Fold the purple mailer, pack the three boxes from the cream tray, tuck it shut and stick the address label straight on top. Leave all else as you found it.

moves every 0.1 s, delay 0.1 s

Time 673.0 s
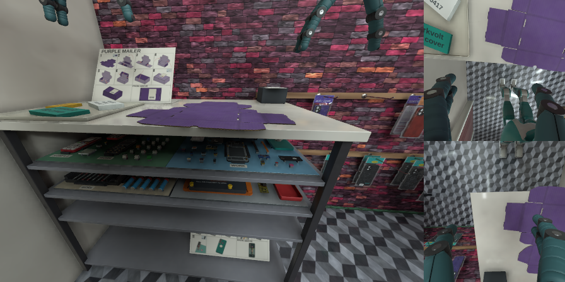C523 R567480338500600501400500508126t500425646i512574647m488574647e608435276 L441469339500600501600500492126t500575645i512426647m488426647e392424284

hold
R500497500 L500497500
R500490500e500497501 L500490499e498503504
R500481499501500500500e500492500 L501481499501500500500e497500505
R500474499e499485499 L500475500e499493504
R500470499501500500500e496481499 L500470499501500500500e502488502
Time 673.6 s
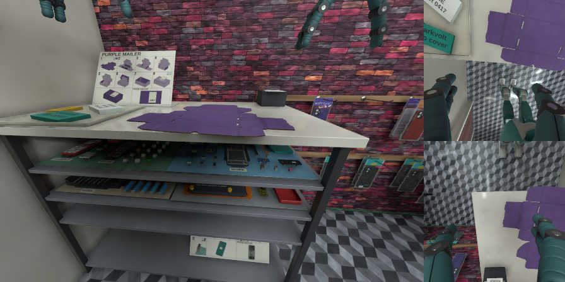C523 R567479336500600502400500508126t500425646i512574647m488574647e608438275 L441467337500600502600500492126t500575645i512426647m488426647e392430284

R500472500e496481498 L500472499501500500500e502487501
R500476499e496480497 L500476499e503485499
R500480500e496480496 L500480500e502483498
R500482499501500500500e495480495 L500482499500500500500e503483497
R499477499e493477494 L500477499e504480495
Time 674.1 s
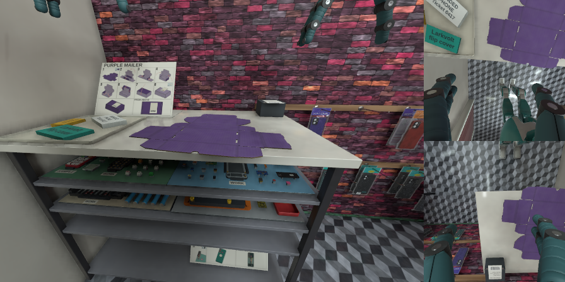C523 R567479334500600503400499508126t500425646i512574647m488574647e605440272 L441467335500600503600500492126t500575645i512426647m488426647e393435282

R500478499e491476494 L500478500e506480494
R500482500e488478494 L500482501e508482495
R500489502499500500500e486481494 L500488502e510485494
R500497503498500500500e485488496 L501496503499500500500e510491496
R501507502498500500500e490499500 L501506504498500500500e507502501
